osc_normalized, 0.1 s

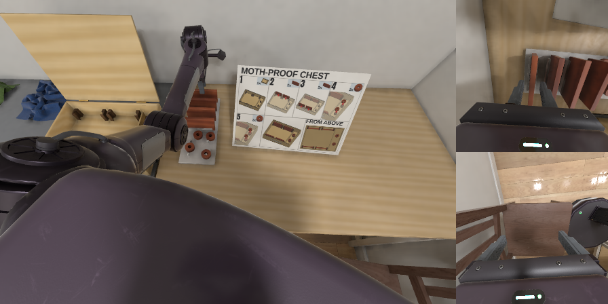R 29 -609 813, 0 0 -100, -42 91 0, 110. L 622 417 896, 0 0 -100, -91 -43 0, 33. Base. Head 27 61. Camera 112 30 1468, 43 22 -87, 46 -89 0

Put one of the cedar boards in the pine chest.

[0.000, 0.000, 0.000, 0.000, 0.000, 0.000, -1.00, -0.001, -0.001, -0.029, 0.000, 0.000, 0.000, 0.40, 0.000, 0.000, 0.000, 0.000, 0.000]
